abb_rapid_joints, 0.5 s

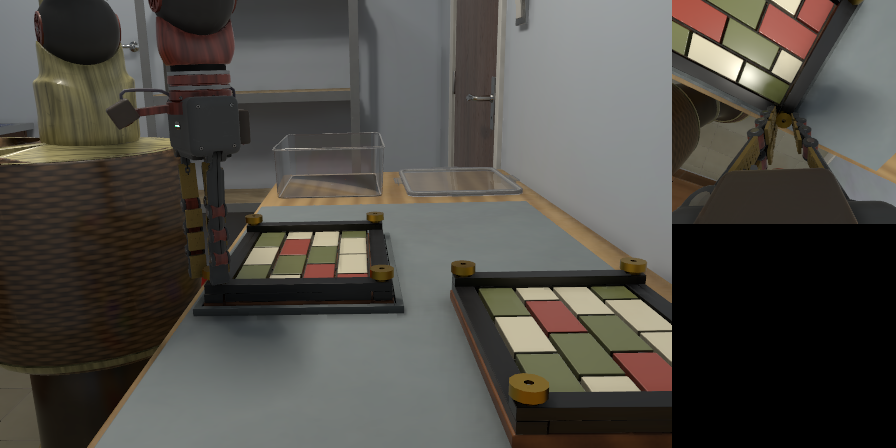R joints 72 12 36 101 0 30 -84, 186 -469 68, 0 -1 -100, 22 -98 1, 23. Torso joints 255. Camera 140 -1132 268, 26 93 -24, 96 -28 -3
MoveAbsJ [71.6,12.1,36.5,100.8,-0.4,30.1,-83.8], vmax, fine, tool0;
g_MoveTo 23.5;
Set_torso [255.5];

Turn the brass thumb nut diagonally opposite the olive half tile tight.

MoveAbsJ [71.7,12.2,36.5,100.6,0.4,30.3,-19.1], vmax, fine, tool0;
g_MoveTo 13.0;
